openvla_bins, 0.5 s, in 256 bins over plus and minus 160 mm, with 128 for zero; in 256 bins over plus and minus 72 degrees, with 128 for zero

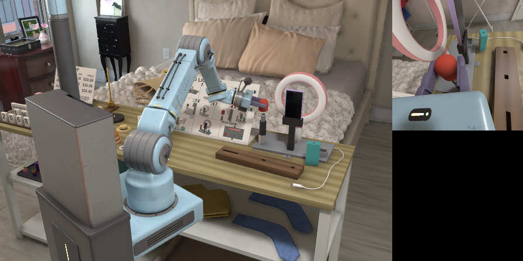R 270 -101 1709, 96 27 -11, -22 41 -88, 37. Base. Camera 827, -2 -91 -42

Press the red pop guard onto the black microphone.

128 135 131 128 128 128 2 128 128 128
